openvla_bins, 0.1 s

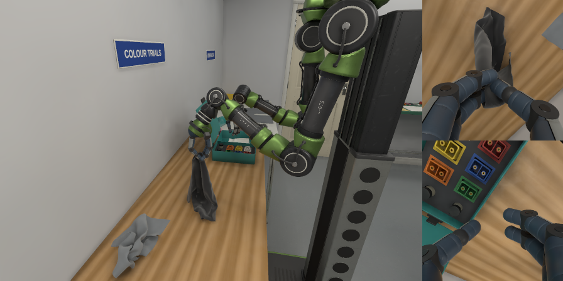R 122 -49 1241, 0 92 38, 47 34 -82, 26, tips 0 -23 145, 12 21 146, -12 21 146. L -41 63 871, 1 92 38, -96 11 -26, 0, tips 0 5 145, 12 -3 147, -12 -4 148. Base. Camera 1494, 0 -92 -38

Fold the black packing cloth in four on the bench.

128 128 128 128 128 128 55 128 128 128 128 128 128 128 128 128 128 128 128 128 128 128 0 128 128 128 128 128 128 128 128 128 128 128 128
